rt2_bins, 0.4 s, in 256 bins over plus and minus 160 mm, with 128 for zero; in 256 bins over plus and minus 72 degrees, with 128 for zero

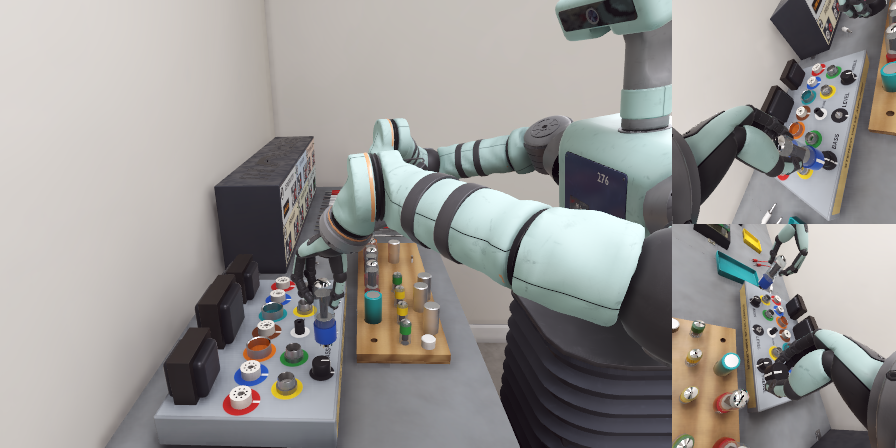R 491 -88 183, 1 1 -100, 70 71 1, 22, tips 13 20 105, 17 55 106, 4 55 106. L 553 171 193, 0 0 -100, -82 58 0, 23, tips 12 -19 105, 18 -55 106, 4 -55 106. Base. Camera 503 693 494, 5 -94 -35, -100 -4 -3

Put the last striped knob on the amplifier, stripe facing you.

0 142 159 116 128 128 128 234 128 128 128 128 128 128 128 128 128 171 126 128 128 128 128 229 128 128 128 128 128 128 128 128 128 128 128 128
